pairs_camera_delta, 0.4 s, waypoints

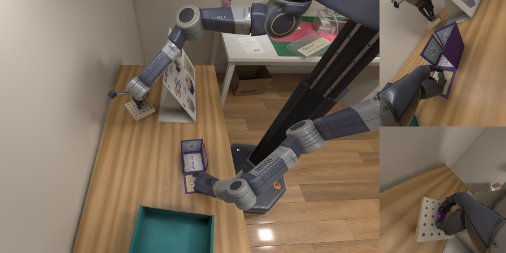R -247 -109 936, -7 58 81, -25 -80 55, 19, tips 15 29 124, 24 62 125, 7 63 125, -10 41 58, -22 40 53. L 60 247 784, -7 56 83, 79 53 -30, 0, tips 33 -78 95, 28 -110 121, 5 -41 64, -10 -38 59, -22 -38 54. Base. Camera 788, 5 -57 -82

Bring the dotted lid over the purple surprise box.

R: position x=+5 y=-12 z=-50 rotation rx=-0.1 ry=-11.9 rz=-13.2 grip=-15 thumb thumb_x=+1 thumb_y=+14 thumb_z=-4 index index_x=-1 index_y=-7 index_z=-2 middle middle_x=+0 middle_y=-7 middle_z=-3 ring ring_x=+0 ring_y=+1 ring_z=-1 little little_x=+0 little_y=+1 little_z=-2 | L: position x=+0 y=+1 z=+0 rotation rx=-0.2 ry=+0.1 rz=-0.1 thumb thumb_x=+0 thumb_y=+0 thumb_z=+0 index index_x=-1 index_y=+2 index_z=+1 middle middle_x=+0 middle_y=+0 middle_z=+1 ring ring_x=+0 ring_y=+0 ring_z=+0 little little_x=+0 little_y=+0 little_z=+0 | base forward=+0 left=+0 turn_left=+0.0
